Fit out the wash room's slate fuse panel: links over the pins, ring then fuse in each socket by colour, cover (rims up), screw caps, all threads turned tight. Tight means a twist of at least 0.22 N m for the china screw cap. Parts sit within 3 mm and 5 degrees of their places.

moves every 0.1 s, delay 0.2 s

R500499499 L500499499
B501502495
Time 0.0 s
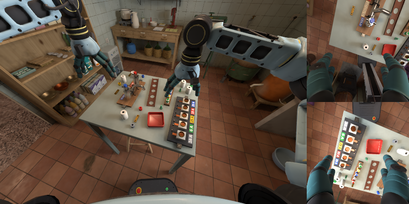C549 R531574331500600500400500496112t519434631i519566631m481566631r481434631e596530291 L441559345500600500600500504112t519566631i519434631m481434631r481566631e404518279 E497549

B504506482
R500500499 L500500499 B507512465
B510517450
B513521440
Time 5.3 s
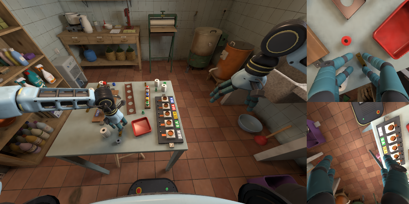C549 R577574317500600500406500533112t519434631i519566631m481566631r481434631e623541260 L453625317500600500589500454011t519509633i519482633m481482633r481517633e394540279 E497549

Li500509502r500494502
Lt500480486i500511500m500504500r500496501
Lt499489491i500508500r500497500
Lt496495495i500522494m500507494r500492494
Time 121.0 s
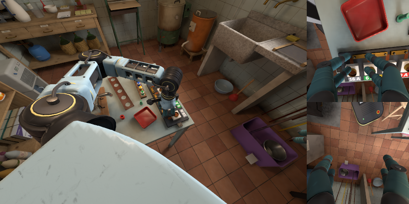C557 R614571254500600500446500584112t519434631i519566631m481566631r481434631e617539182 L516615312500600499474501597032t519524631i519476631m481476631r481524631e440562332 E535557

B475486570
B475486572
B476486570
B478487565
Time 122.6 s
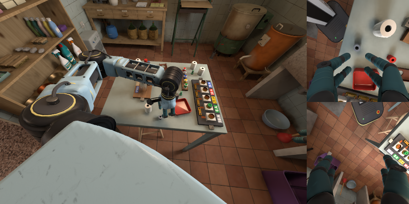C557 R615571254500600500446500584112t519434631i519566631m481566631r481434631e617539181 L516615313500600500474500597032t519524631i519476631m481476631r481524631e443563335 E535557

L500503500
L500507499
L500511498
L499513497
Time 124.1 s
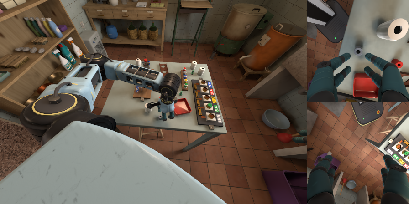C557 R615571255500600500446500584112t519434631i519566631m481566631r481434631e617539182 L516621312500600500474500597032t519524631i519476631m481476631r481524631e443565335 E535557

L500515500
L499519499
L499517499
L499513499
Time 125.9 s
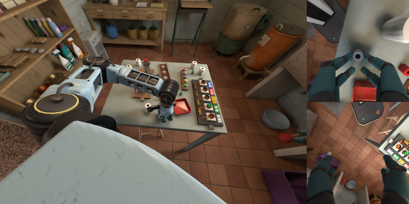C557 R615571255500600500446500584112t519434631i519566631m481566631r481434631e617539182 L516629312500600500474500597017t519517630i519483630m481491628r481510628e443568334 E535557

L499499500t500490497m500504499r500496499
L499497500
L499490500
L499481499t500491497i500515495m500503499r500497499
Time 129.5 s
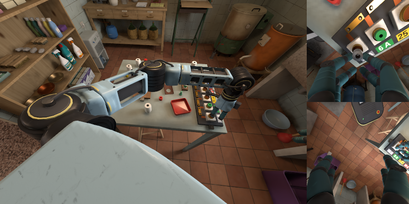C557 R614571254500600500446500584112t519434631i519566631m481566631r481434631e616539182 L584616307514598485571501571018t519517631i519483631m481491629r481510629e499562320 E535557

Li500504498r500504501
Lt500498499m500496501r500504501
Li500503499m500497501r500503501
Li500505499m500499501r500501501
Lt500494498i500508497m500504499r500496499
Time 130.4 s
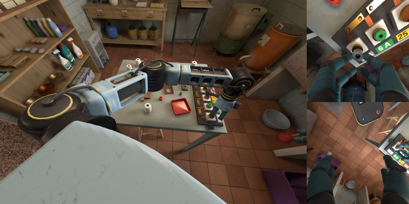C557 R614571254500600500446500584112t519434631i519566631m481566631r481434631e616539182 L584616307514598485571500571018t519516631i519483631m481491629r481510629e499562320 E535557

Lt500497499i500505498m500496501r500504501
Lt500498499i500504499m500496501r500504501
L498500500m500496501r500504501
L498501500m500498501r500502501
L497502500t500495499i500508498m500502500r500498500
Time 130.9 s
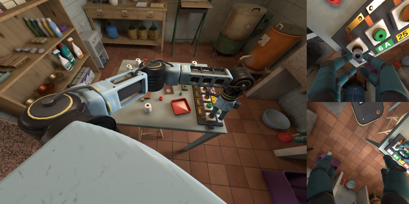C557 R614571254500600500446500584112t519434631i519566631m481566631r481434631e616539182 L584616307514598485571500571019t519517631i519482631m481487630r481514630e499562320 E535557

L497502500t500494498i500511496m500505498r500494498
L498503499i500510497r500495498
L499503499t500495498i500508497m500501499r500499499
L498503500t500497499i500506498m500498501r500502501
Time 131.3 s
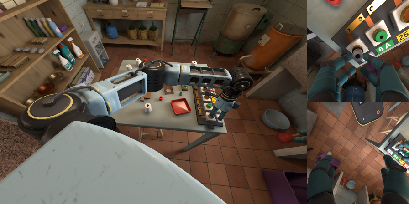C557 R614571254500600500446500584112t519434631i519566631m481566631r481434631e616539182 L583617307514598485571500571018t519517631i519483631m481490629r481511629e499563320 E535557

L497502501i500505498m500497501r500504501
L497501502i500506498m500498501r500502501
L498502501t500496499i500507498m500499500
L499504499502500502500t500495499i500509497m500502499r500497499
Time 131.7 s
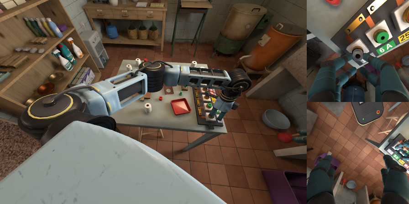C557 R614571254500600500446500584112t519434631i519566631m481566631r481434631e616539182 L583619307514598485571500571018t519517631i519482631m481489629r481513630e498563320 E535557

L501506497507500506500t500494499m500503499
L502506496511500509500
L502506496512500511500t500496499i500507498m500500501r500501500
L501505496510500509500t500497499i500506498m500498501r500503501
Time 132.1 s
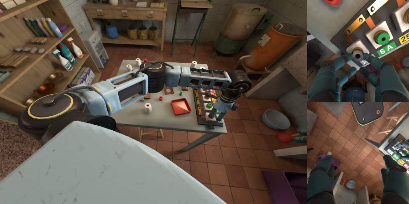C557 R614571254500600500446500584112t519434631i519566631m481566631r481434631e616539182 L584620307510599489571500571018t519516631i519482631m481490629r481511629e502562317 E535557

L500502498506500506500i500505499m500496501
Lt500498499i500504499r500503501
Lm500497501r500503501
Li500503499m500498501
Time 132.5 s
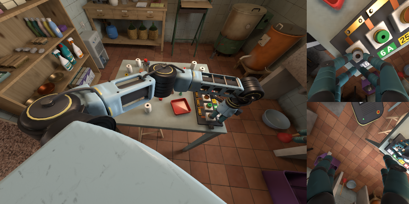C557 R614571255500600500446500584112t519434631i519566631m481566631r481434631e616539182 L584622306500600500571500571018t519517631i519482631m481488630r481513630e507561311 E535557

Lt500497499i500505498m500501500r500501500
Lt500498500i500503500m500501500r500499500
Lt500500501i500501500r500499500
Lt500502500i500498500m500498500r500501500
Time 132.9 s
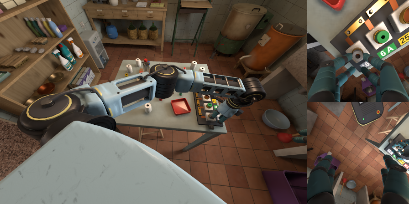C557 R614571255500600500446500584112t519434631i519566631m481566631r481434631e616539182 L584622306500600500571500571019t519517631i519482631m481487630r481514630e508561311 E535557

Lt500504500i500496500m500495500r500504500
Lt500507499i500493500m500491500r500508500
Lt500507500i500493500m500492501r500508501
Lt500503500i500497500m500494501
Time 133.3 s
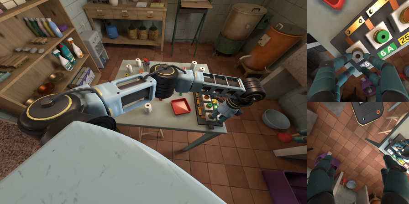C557 R614571255500600500446500584112t519434631i519566631m481566631r481434631e616539182 L584622306500600500571500571027t519521631i519478631m481483630r481517630e508561311 E535557

Lm500496501
L497497500i500501500r500502500
L494493502
L488486505m500499500
L479478510500499500500
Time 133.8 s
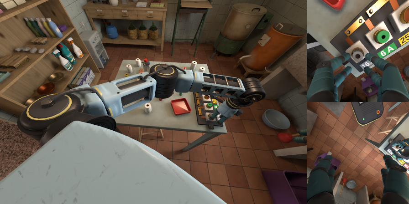C557 R614571255500600500446500584112t519434631i519566631m481566631r481434631e616539182 L583621306500600500571500571033t519524631i519475631m481477631r481523631e507560312 E535557

L469473515500498500500
L459474520500497500500
L451479524500496500500
L445487527500496500500
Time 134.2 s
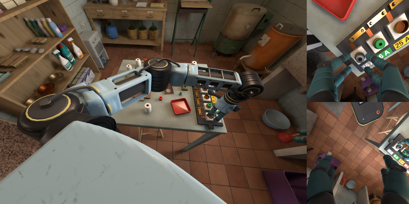C557 R614571255500600500446500584112t519434631i519566631m481566631r481434631e616539182 L576614310500600500570500572033t519524631i519476631m481476631r481524631e498558322 E535557

L440495529500495501500
L439502530499495501500
L439507530499495501500
L439512530499496501500
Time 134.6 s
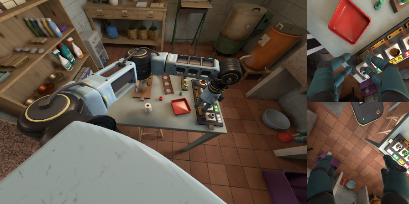C557 R614571254500600500446500584112t519434631i519566631m481566631r481434631e616539181 L555610321501600501565499576033t519524631i519476631m481476631r481524631e479558333 E535557

L439515529500496501500
L440517529500496501500
L443518528500496501500
L448517525500496501500
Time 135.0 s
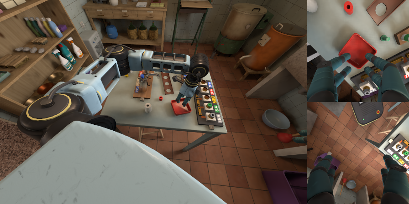C557 R615571254500600500446500584112t519434631i519566631m481566631r481434631e617539181 L537614330501600500562499579033t519524631i519476631m481476631r481524631e458559337 E535557

L457514520500497501500
L469510514500498501500
L480506509
L490503504500499501500
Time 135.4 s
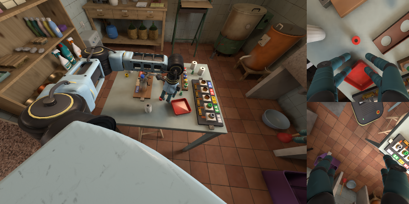C557 R615571254500600500446500584112t519434631i519566631m481566631r481434631e617539181 L520620338501600500558499581033t519524631i519476631m481476631r481524631e443560336 E535557

hold
hold
hold
hold
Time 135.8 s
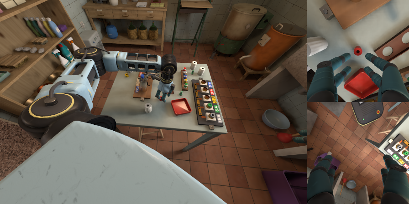C557 R615571254500600500446500584112t519434631i519566631m481566631r481434631e617539181 L517621340500600500557500582033t519524631i519476631m481476631r481524631e441560335 E535557

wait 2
L499503500
L499508499
L499515499
L499519499
L499517499500500499500
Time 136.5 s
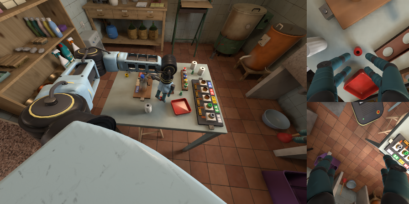C557 R615571254500600500446500584112t519434631i519566631m481566631r481434631e617539181 L517623340500600500557500582033t519524631i519476631m481476631r481524631e441561335 E535557

L499512499
L499506500
hold
hold
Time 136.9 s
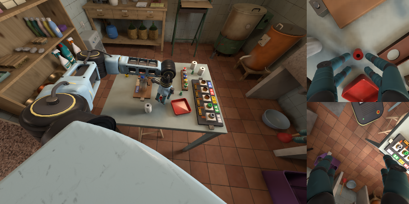C557 R615571254500600500446500584112t519434631i519566631m481566631r481434631e617539181 L517629340500600500557500582033t519524631i519476631m481476631r481524631e441563335 E535557

hold
Lt500494500i500506500m500506500r500495500
hold
Lt500494500i500506500m500506500
Lt500496500i500504500m500504500r500496500
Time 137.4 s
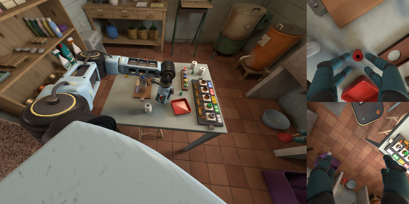C557 R615571254500600500446500584112t519434631i519566631m481566631r481434631e617539181 L517629340500600500557500582024t519520631i519479631m481480631r481521631e441563335 E535557

Lt500496499i500506498m500506498r500495499
Lt500493497i500512496m500511496r500490497
Lt500490496i500516494m500514494r500487495
Lt500492497i500513495m500509496r500491496
